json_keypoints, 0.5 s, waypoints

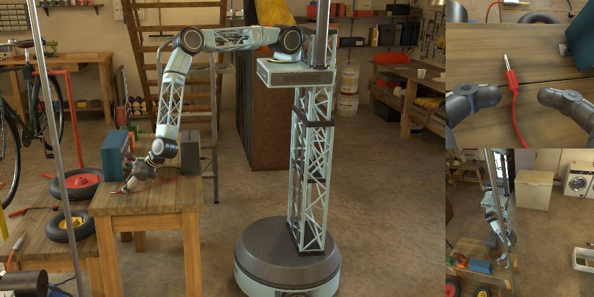R 819 352 37, 69 -24 -69, -19 -97 15, 40, tips 0 -33 158, 30 125 157, 0 30 160, -30 124 157. Base. Camera 488 2017 833, -6 -93 -36, -100 7 -2
{"arm": {"points": [736.4, 380.3, 119.6, 824.3, 381.0, 32.6, 813.2, 322.9, 41.5], "thumb": [0.0, -32.8, 157.6], "index": [30.3, 124.6, 156.7], "middle": [0.0, 30.4, 160.3], "ring": [-30.3, 124.4, 157.4]}, "base": [0.0, 0.0, 0.000]}

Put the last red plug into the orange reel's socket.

{"arm": {"points": [736.6, 379.4, 116.9, 824.8, 381.2, 30.1, 813.8, 322.3, 38.8], "thumb": [0.0, -32.8, 157.9], "index": [30.3, 124.7, 157.0], "middle": [0.0, 29.8, 160.2], "ring": [-30.3, 124.7, 157.1]}, "base": [0.2, 0.0, 0.000]}
